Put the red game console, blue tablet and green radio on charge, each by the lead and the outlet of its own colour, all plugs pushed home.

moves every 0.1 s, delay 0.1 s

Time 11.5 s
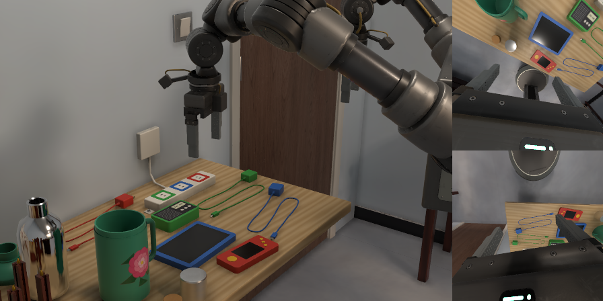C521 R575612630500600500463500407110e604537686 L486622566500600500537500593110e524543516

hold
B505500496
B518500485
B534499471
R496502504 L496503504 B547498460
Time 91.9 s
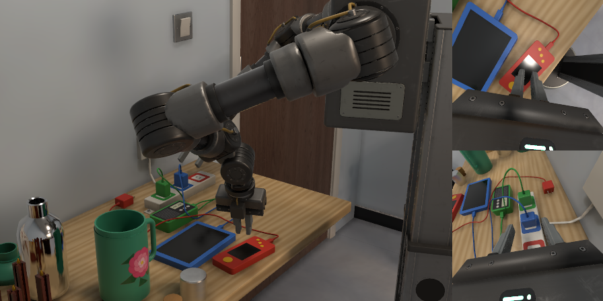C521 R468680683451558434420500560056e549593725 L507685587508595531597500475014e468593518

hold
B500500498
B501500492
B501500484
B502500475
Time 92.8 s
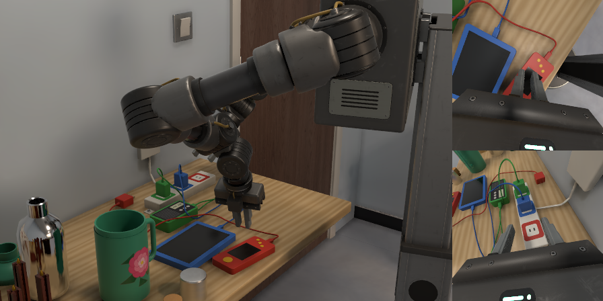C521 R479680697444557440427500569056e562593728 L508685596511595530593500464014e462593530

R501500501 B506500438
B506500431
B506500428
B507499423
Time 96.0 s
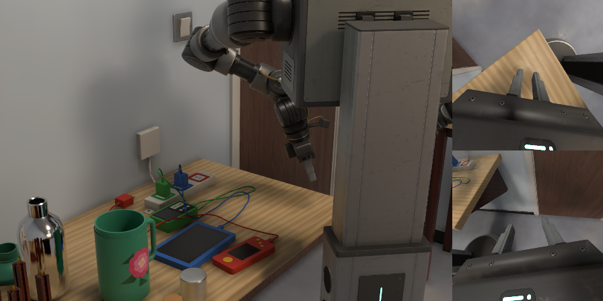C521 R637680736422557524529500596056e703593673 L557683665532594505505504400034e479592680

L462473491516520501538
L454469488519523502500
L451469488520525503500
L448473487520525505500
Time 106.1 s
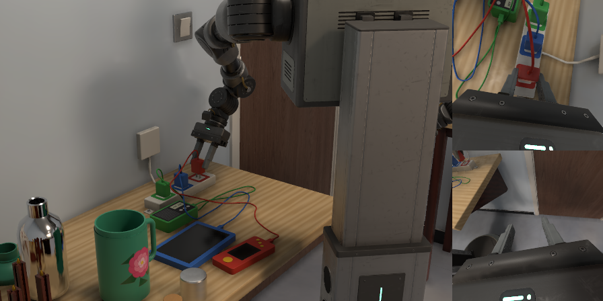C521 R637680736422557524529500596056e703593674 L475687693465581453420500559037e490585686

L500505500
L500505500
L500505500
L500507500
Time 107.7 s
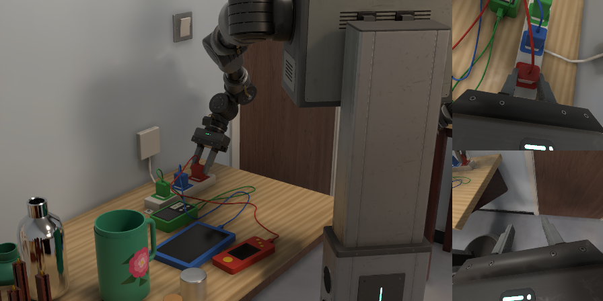C521 R637680736422557524529500596056e703593674 L475691693464580452419500559037e495591685

L500503499501500499519
hold
hold
hold
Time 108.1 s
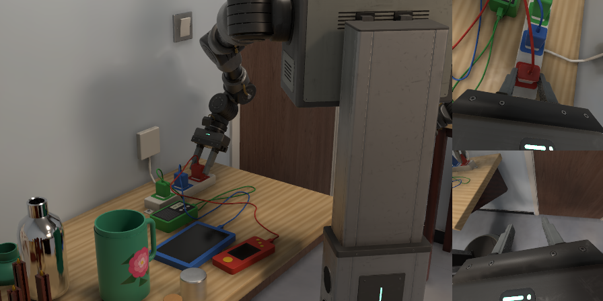C521 R637680736422557524529500596056e703593674 L475692693465581452420500559048e494590685

L500499500
hold
R500500500500500500540 L500499501
R499497500500500500540 L501495502
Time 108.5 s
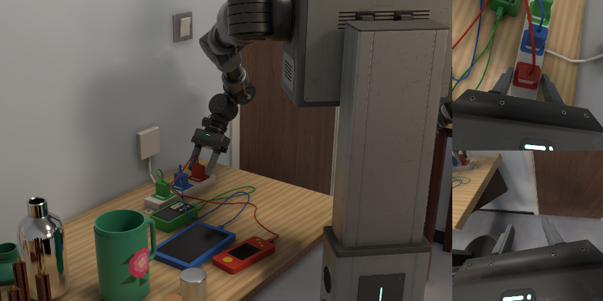C521 R637680736422557524529500596056e703593673 L475692692465581453419500559056e493590685

R500492500500500500540 L502489504
R500485500500500500540 L505480507
R501481500 L507473509500500500540
R500477499 L508466510500500500540
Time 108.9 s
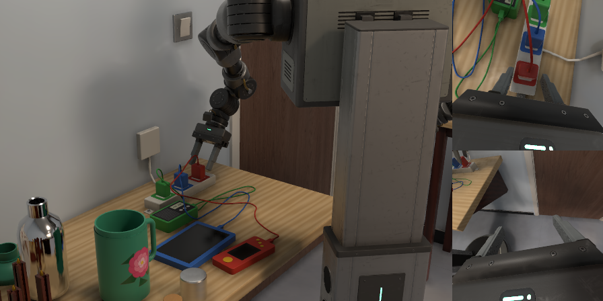C521 R637675736422557524529500596110e705590673 L476685695465581453420500559056e492584686

R500476500 L507463510500500500540
R500476500 L506460508500500500540
R500477500 L505457507499500500536
R500482499 L504456506e498462505
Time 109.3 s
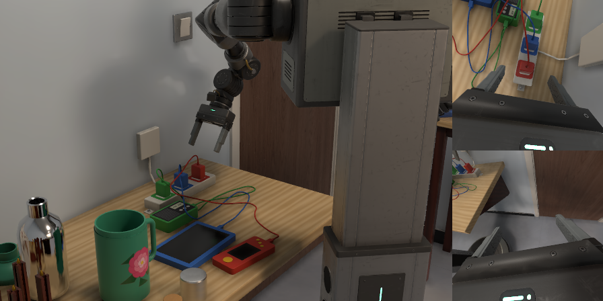C521 R637667736422558524530500596110e708585672 L479671698465581453420500560096e491575688

R500488499 L504460504e501462504
L503468503
R500498501 L502478502
L500490501500500500500
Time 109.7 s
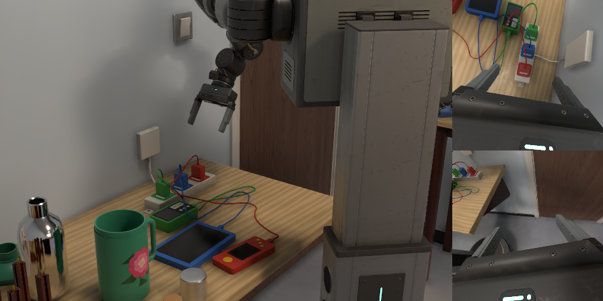C521 R637663736422557524530500596110e711582671 L480657700465581453420500560110e490560690

L500497500
hold
L500500500
hold
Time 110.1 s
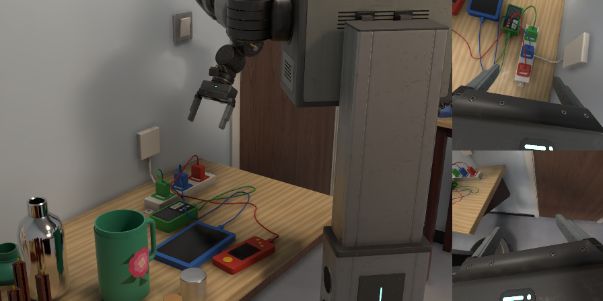C521 R637663736422557524529500596110e710582671 L480655700465581453420500560110e489558690

hold
hold
hold
hold
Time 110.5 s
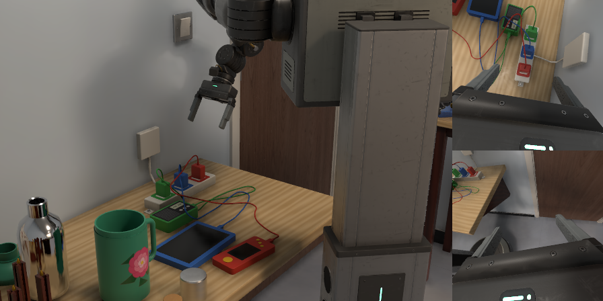C521 R637663736422557524529500596110e710582671 L480655700465581453420500560110e489558690

hold
hold
hold
hold
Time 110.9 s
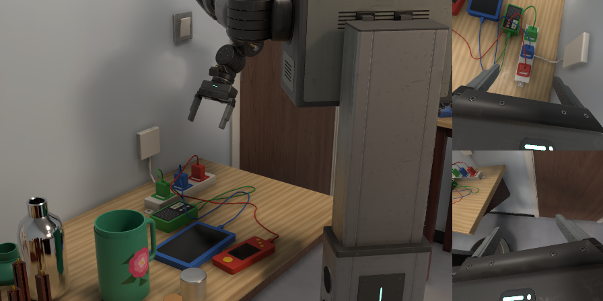C521 R637663736422557524529500596110e710582671 L480655700465581453420500560110e489558690

done
